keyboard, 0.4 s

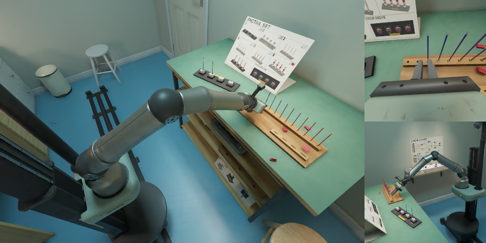R 350 639 620, 68 56 47, 57 0 -82, 12. Base. Camera 697, -6 77 64, 100 8 0

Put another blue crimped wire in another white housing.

> d5 s5
